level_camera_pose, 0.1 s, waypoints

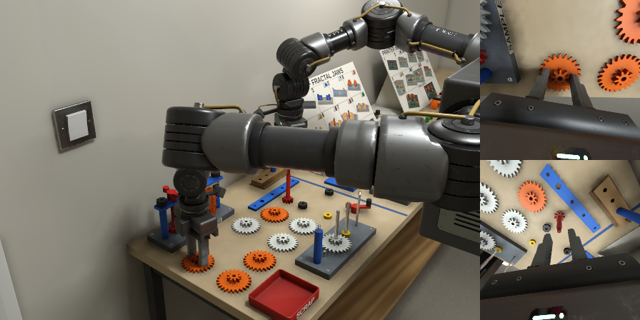R 126 553 1182, 0 100 0, -30 0 95, 30. L -108 665 901, 0 100 0, 62 0 -78, 38. Base. Camera 1487, -1 42 91, 100 2 0
R531638545500600500470500595030 L473666475500600500562500422038 B500500500

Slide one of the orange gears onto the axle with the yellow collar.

R532638545500600500468500595030 L473666475500600500562500421000
